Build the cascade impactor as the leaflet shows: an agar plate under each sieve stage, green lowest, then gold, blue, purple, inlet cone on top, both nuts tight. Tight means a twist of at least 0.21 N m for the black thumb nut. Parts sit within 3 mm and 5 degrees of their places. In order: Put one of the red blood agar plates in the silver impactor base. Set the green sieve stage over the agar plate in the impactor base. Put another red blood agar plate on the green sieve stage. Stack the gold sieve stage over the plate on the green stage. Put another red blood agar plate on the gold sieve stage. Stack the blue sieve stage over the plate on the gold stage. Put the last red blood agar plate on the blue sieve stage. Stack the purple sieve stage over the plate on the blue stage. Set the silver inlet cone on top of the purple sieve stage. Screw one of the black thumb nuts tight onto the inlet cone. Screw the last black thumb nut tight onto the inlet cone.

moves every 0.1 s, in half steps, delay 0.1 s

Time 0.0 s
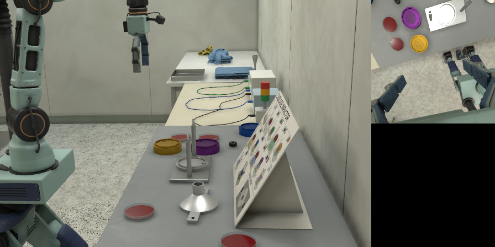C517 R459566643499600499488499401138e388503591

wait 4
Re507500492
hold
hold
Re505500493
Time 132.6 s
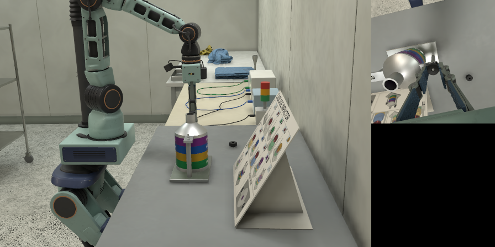C517 R501605630500600500503500600031e422503648

R501504502498448501500e505500506
R503500501499410503500
R500498500501394502500
R499500498500392500500
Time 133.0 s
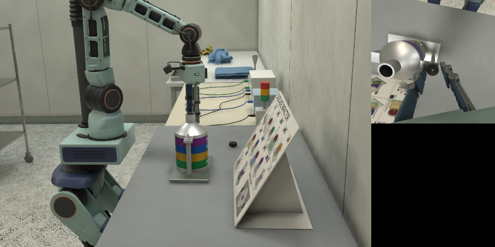C517 R501606630500600499448500586040e422503647

R499500498500392500500e493502481
R500500500501390502500
R500498500501392502500
R500498500500394500500
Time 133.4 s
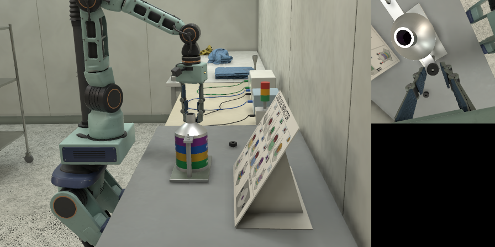C517 R501606630500600500402500520040e421504642

R500500500500394500500e490512446
R500500500500392500500
R500500500501392502500
R499498498499394503500
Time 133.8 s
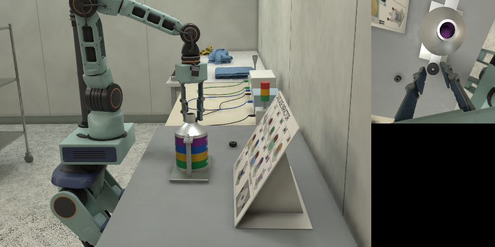C517 R501606630500600500413500450040e418506631

R502498499498392501500
R501500502500392500500
R500500500501394502500
R500500500501392502500
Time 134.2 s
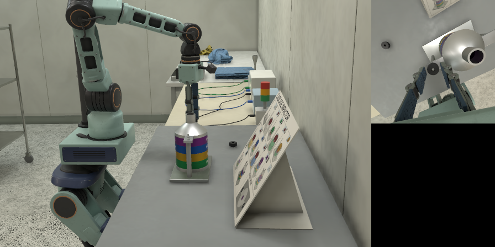C517 R501606630500600500486500401040e418516609

R500500500500390500500
R500500500498392501500
R500500500498394501500
R500500500499394503500e525562440
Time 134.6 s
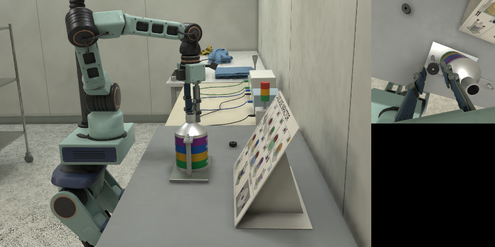C517 R502606630501600500564499423040e421528594

R499500498499392503500
R500500500501390502500
R500500500500394500500
R500500500498400501500
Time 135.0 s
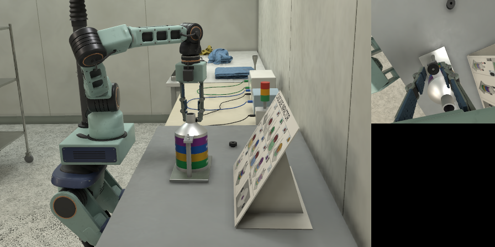C517 R501606630500600500599500484040e426539585

R500500500498438501500e523536479
R500500500500478500500
hold
hold
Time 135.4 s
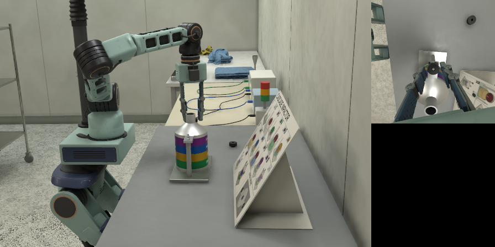C517 R501606630500600500597500522040e430547580

R501500502500502500485
R501500502500504500500
R500500500500512500500
R500500500500544500500
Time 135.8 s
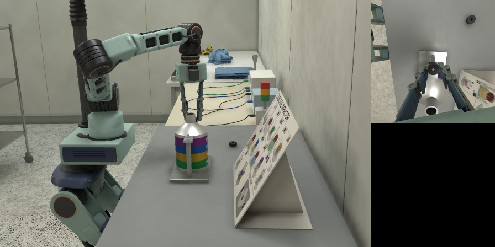C517 R502606630501600500598499518030e430546580

R499500498500576500500
R500500500500590500500
R500500500500594500494
R498500501500594500500
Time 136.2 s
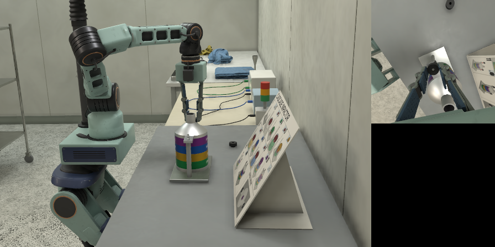C517 R502606630500600500590500456030e424535588

R498500501500594500500
R498502501500594500500
R498502501500592500500
R498502501500592500500
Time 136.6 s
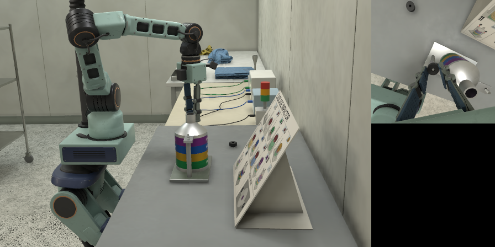C517 R502606630500600500539500408029e420523600

R500502500500594500500
R500502500500594500500
R500502500500594500500
R500502500499594498500
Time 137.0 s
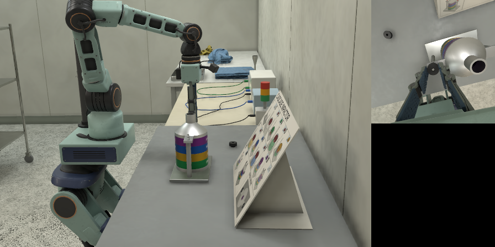C517 R501606630500600501470501405029e418513614

R501502502497594499500
R501502502498594501500
R501502502500592500500
R500502500500594500500
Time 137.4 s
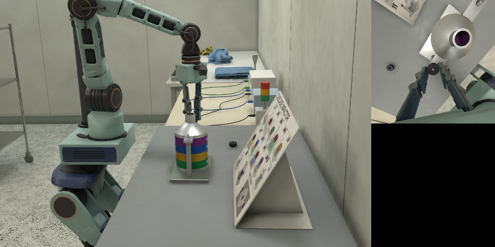C517 R501605630500600500415500448029e418506631

R501502502500592500500
R501502502499594498500
R501502502499594498500
R500502500500592500500
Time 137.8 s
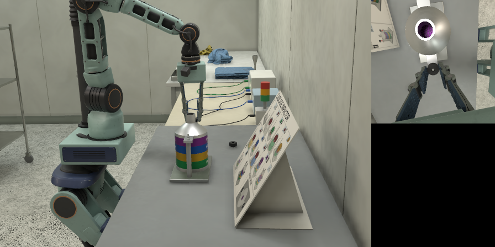C517 R501605630501600500401501516029e420504642

R500502500500594500500
R500500500500594500500
R498500501499594498500
R498500501499592498500
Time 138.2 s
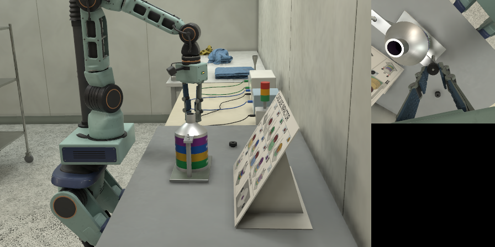C517 R501605630501600499436501577030e421503645

R500500500500592500500
R500500500500594500500
R498502501500578500500
R500500500500464500500
